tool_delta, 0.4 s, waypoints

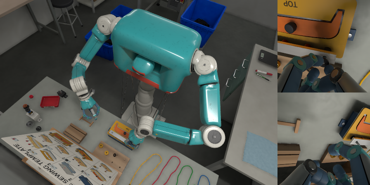R -191 891 416, 27 89 -38, 51 -46 -72, 0, tips 0 24 85, 18 0 123, 0 30 123, -18 0 123. L 28 929 279, -28 96 -8, 90 29 34, 0, tips 0 -23 85, 10 0 123, 0 -18 123, -10 0 123. Base. Camera 1855, 6 83 55, 100 -8 0

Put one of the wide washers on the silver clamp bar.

R500500500t500500500i500500500m500500500r500500500 L500503510t500500499i491500495m500500500r509500495 B500500500
